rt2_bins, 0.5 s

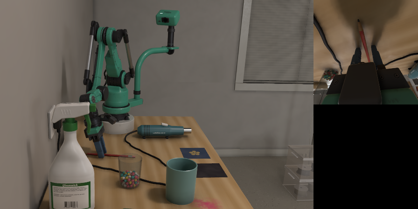R 157 -221 14, 21 15 -97, -57 82 0, 25. Camera 956 -952 489, -60 75 -27, 78 63 4

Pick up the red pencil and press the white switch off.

0 128 128 128 128 128 128 254
